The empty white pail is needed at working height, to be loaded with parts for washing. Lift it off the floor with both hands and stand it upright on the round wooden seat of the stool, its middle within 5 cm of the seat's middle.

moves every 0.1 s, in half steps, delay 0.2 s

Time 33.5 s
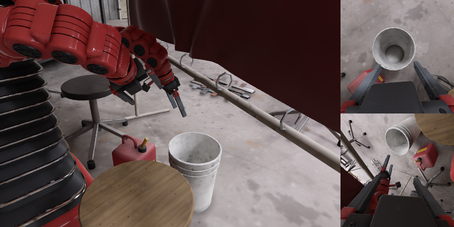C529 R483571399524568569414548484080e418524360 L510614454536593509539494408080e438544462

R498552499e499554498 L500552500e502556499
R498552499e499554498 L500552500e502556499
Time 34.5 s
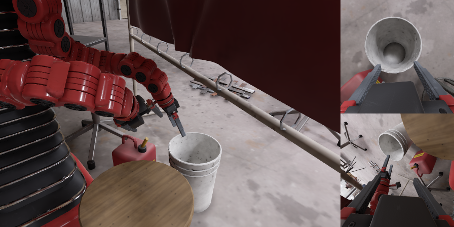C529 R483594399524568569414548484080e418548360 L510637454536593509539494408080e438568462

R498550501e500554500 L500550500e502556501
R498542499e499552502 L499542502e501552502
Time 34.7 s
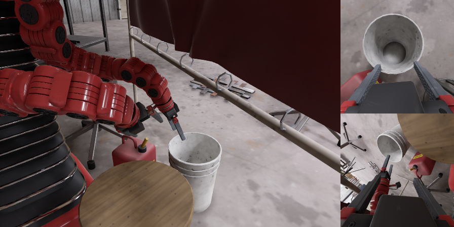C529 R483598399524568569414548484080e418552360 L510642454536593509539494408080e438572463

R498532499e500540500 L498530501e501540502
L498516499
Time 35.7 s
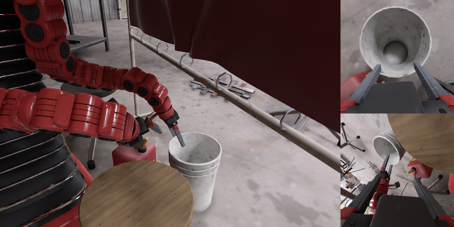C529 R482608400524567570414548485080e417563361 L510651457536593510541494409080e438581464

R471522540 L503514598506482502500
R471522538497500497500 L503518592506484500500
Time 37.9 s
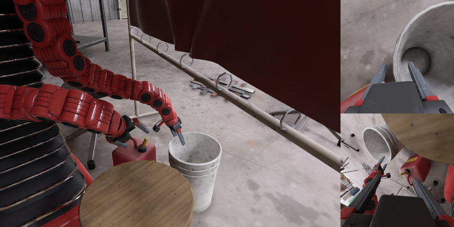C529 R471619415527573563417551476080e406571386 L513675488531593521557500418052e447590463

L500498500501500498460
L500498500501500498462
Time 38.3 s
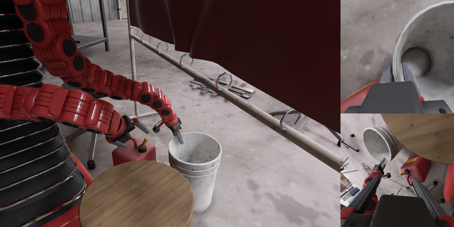C529 R471619415527573563417551476080e405571386 L513675487531592522557500418016e447590463

hold
hold
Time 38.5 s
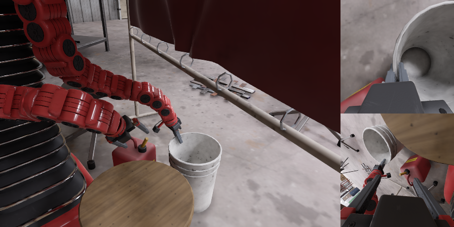C529 R471619415527573563417551476080e405571386 L513675487532592521557499418007e447590463

hold
R493506502494496498500 L499498496501506502500
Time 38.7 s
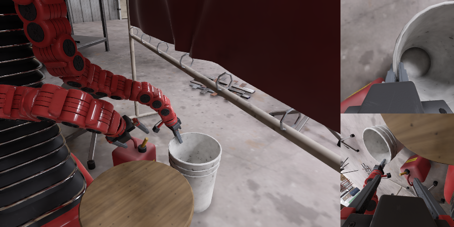C529 R471619415527573563417551476080e405571386 L513675487532592521557499418006e447590463

R489514503490494499500 L499498489501516502500
R482524506484492500500 L498498483501526502500
R478528507478490498500 L498498477502536501500
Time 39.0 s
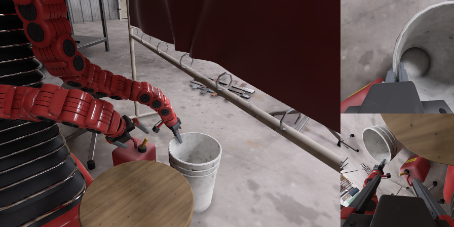C529 R470620415526574562418551475080e405571386 L513675487532592521556499417006e447590463

R476532506475490500500 L496498476502538501500
R475534508473488499500 L495498474504538501500
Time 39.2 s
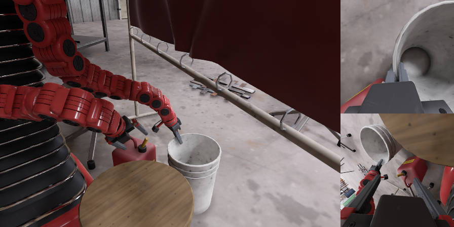C529 R469622415525576560418549470080e405571387 L513675485534592518549499413006e446590463

R476536506473488499500 L495498472504538501500
R474536504471488499500 L494498469504540501500
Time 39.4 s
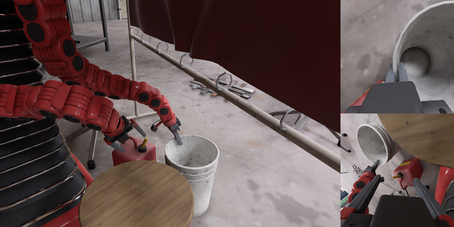C529 R467624416523580555419547464080e404572390 L513675483535593514540498408006e445591464

R476536504471490499500 L492498469502540499500
R477536502471490499500 L490498468502540499500
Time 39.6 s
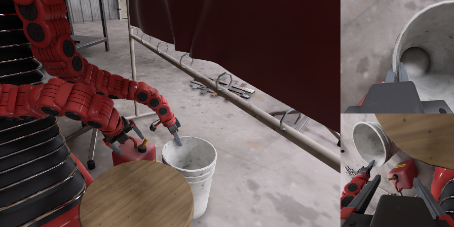C529 R465628416521584549421545458080e403573392 L513675481536593510529499404006e443591465

R479538501469490498500 L488498468502540499500
R481538501469490498500 L486498467502540499500
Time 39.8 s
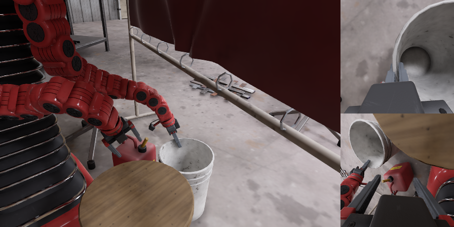C529 R463631416520588543422541452080e401574395 L512675478537593506518499402006e442591465

R485538500469490498500 L484498467502540499500
R486538498471490499500 L482498466502538499500
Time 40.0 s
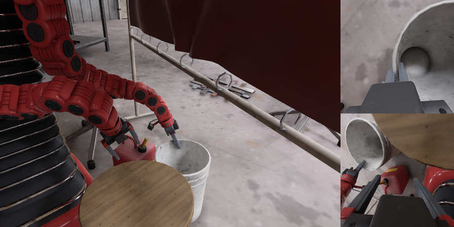C529 R461634416519591536424537446080e400575398 L511675475538593502507499400006e441591466

R488540499471490499500 L481498464502538499500
R488540499471490499500 L479498463503538497500
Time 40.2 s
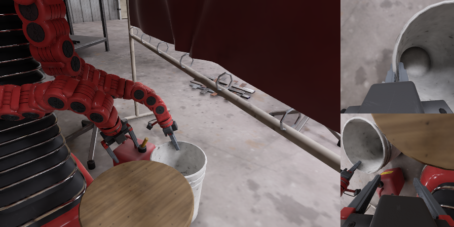C529 R460638416519594529426533441080e399576400 L510675472537593497495499400006e439591466

R488540497470490496500 L476498465503540497500
R489536493470492496500 L474498464503540497500
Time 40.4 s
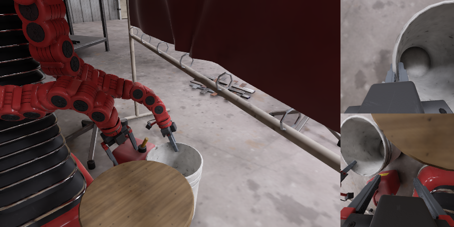C529 R459641416518596521428528437080e398577402 L508675469537593493485499401006e438591467

R486534492471492499500 L474498466502538499500
R486530492473494499500 L474500466502538499500
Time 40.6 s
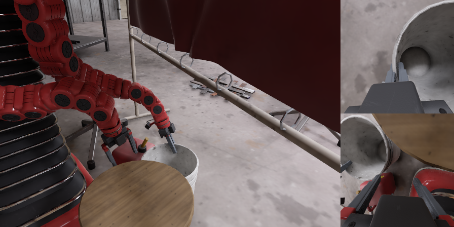C529 R459645416518597514430523432080e397578404 L506675466536593489474499403006e436591467

R486528492475494500500 L475498469501536498500
R486524490478496498500 L473498468501536496500
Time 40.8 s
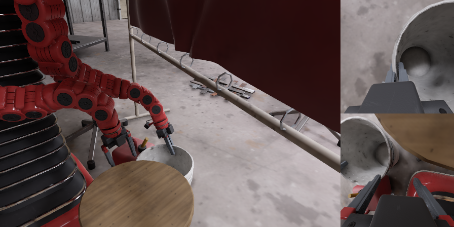C529 R458648415518598506431517429080e396579406 L504675463535593486464499407006e435591467

R488522491478496498500 L473498470501534498500
R489522493478496496500 L473498470501534496500
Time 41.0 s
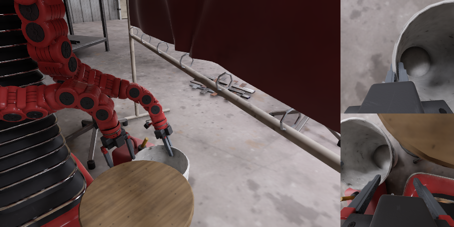C529 R457650415518598499433512427080e395580408 L502675461533593482454499411006e434591468

R495526495476494496500 L474498473501530496500
R501532496479494494500 L478498475501526496500
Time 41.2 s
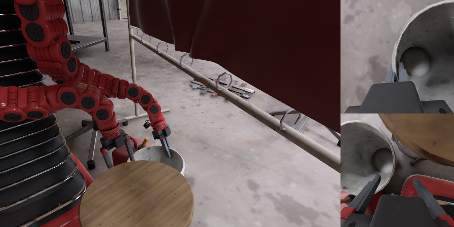C529 R456652414518598493433508426080e395581409 L500675458531593479446499416006e433591468

R507540496485496496500 L484498483501518498500
R507546496
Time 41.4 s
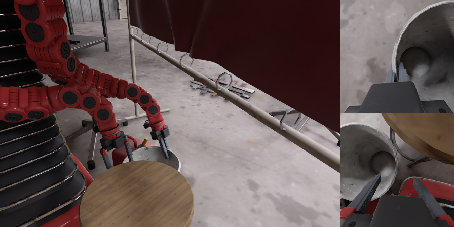C529 R455655414519597487435503424080e394582410 L498675456529593476439499421006e432591468

R507550496497498497500
R505550495
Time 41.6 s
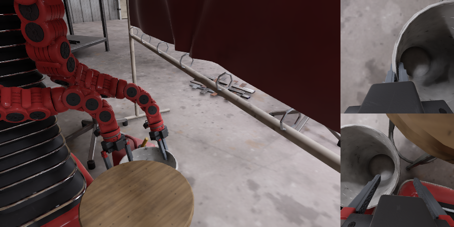C529 R456659413521596483436500424080e395583411 L496675454528593475435499424006e432591468

R507552496
R506552493502500501472
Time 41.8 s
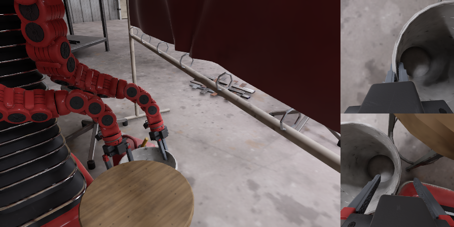C529 R457663413521596482436499423080e396584410 L496675454528593475434499425006e432591468

R508550494
R507544496
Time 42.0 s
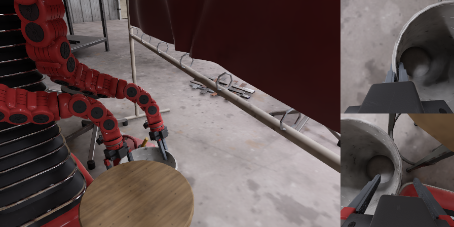C529 R457668412521596481436499423080e398585409 L496675454528593475434499425006e432591468

R505530497
hold
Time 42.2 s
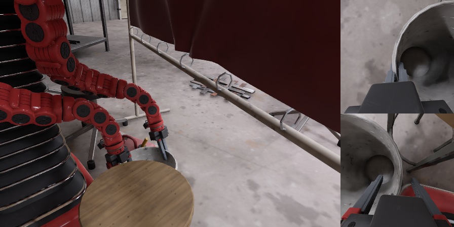C529 R458672412521596481436499423061e401586407 L496675454528593475434499425006e432591468

hold
R500498500501500498460
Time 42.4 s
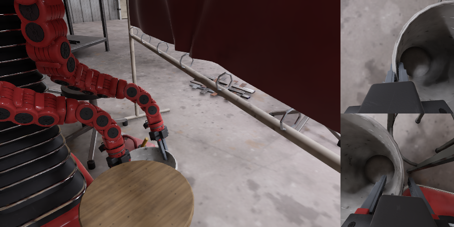C529 R458675411521596482436499423052e403586406 L496675454528593475434499425006e432591468

R500498500500500500460
R500498500500500500462
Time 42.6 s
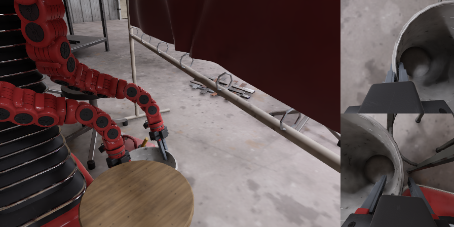C529 R458675411521596482436500423045e404586406 L496675454528593475434499425006e432591468

hold
hold
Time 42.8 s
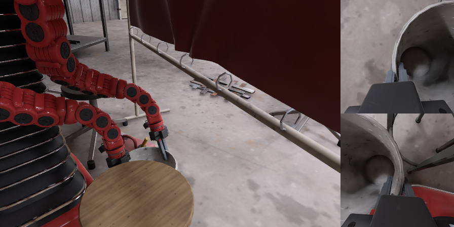C529 R458675411521596482436500423016e403586406 L496675454528593475434499425006e432591468

hold
hold
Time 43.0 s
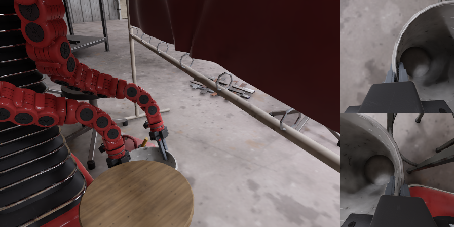C529 R458675411521596482436499423005e404586406 L496675454528593475435499424006e432591468

L499498498
hold
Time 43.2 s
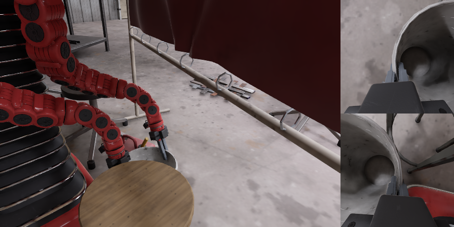C529 R459675411522596482435501424005e403586405 L496675454528593475435499424006e432591468

hold
R499480504 L499480498
R499460504 L499460498
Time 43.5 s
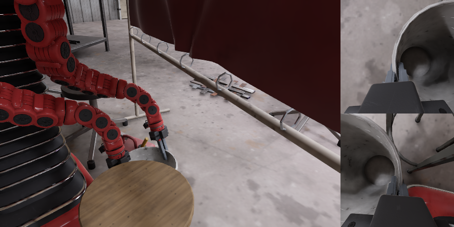C529 R459675411522596483435501424005e403586405 L496675454528593475435499424006e432591468

R501440504 L501438498
R503430503498494499500 L502428499
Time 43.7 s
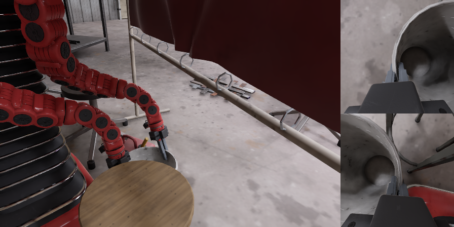C529 R458675411521596482435501424004e403586406 L496675454528593475435499424006e432591468

R520428509496490499500 L514428508499498496500
R538430514496486499500 L526430519499494496500
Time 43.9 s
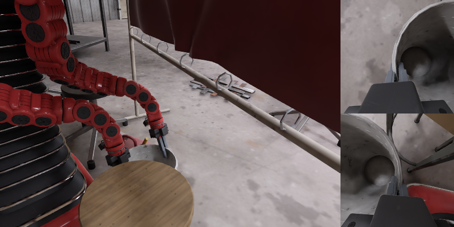C529 R458671411521596483434501425004e401586406 L496670454527593475435499424006e431588470

R550436513496482499500 L526436526499488496500
R549442511498478499500 L518444527501484498500
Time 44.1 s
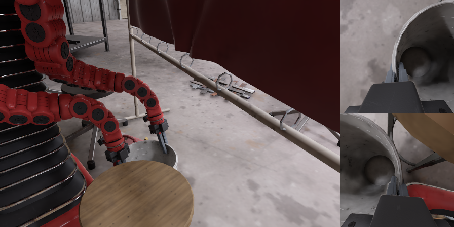C529 R459665411521596483435501424004e399585408 L497665455528593475435499424006e430585471

R538452504498478499500 L507456520501484498500
R527466501498478499500 L500468515501486498500
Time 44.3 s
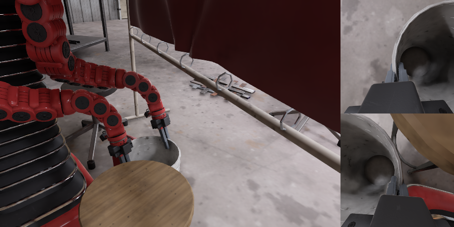C529 R463660412522596483438501422005e402582408 L499660457529593476437499422006e431583473

R516480502 L498480508
L499488504501496498500
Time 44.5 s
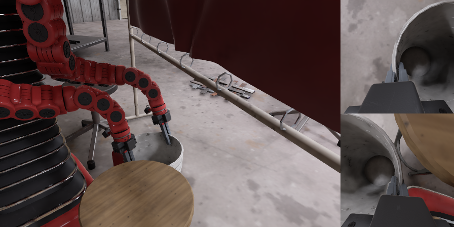C529 R467656412523596485442501419004e405579408 L500656459530593478442499419006e431581474

hold
hold
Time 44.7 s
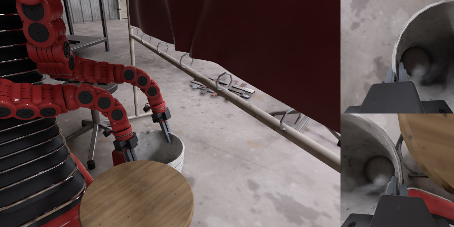C529 R468654412524596485445501416004e405579408 L500654460531593479445499416006e430580475

hold
R498492506
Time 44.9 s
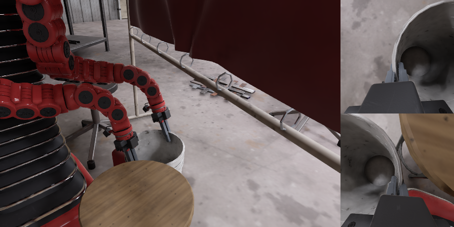C529 R469654412524596486446501416004e406579407 L500654461531593479446499416006e430579475

R498488506 L500488500
R498482506e503484503 L500482500e498488499
R498474506e503474503 L501472498e499478498
R499464504e504464501 L501464498e499470498
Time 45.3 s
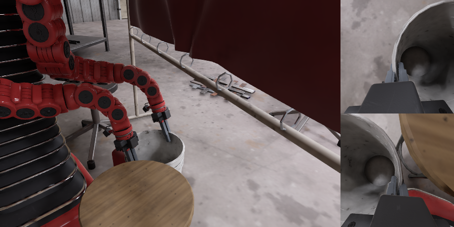C529 R469654412524596485446501416004e406578408 L500654461531593479446499416006e430579475

R499456504e504460501 L501456498e499462498
R499448504e503454503 L501448498e498454499
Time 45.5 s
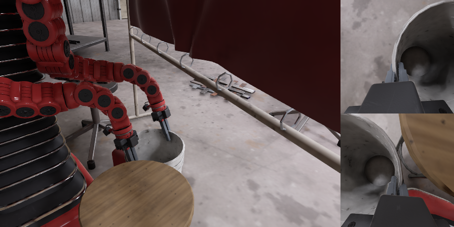C529 R469652412524596486446501416004e406577408 L500652461531593479446499416006e430578475

R499440504e501450502 L501440498e498448501
R498440506e501450504 L501438498e497446503
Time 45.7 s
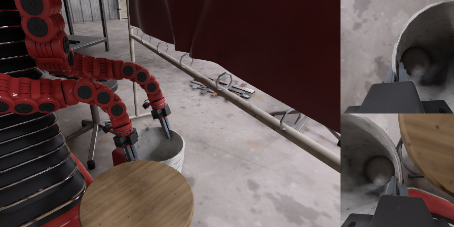C529 R469649412524596486446501416004e406574408 L500649461531593479446499416006e430575475

R498446506e501454502 L501444498e498452501
R499452504e502458501 L501452498e498456499
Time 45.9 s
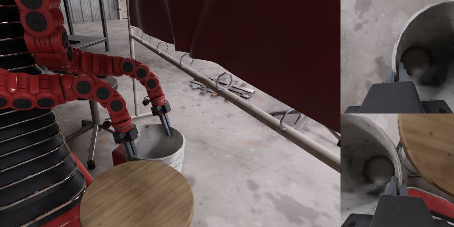C529 R469645412524596486446501416004e405570408 L500645461531593479446499416006e430571475

R499452504e504458501 L501452498e499456498
R498448506e504452501 L501446498e499450498
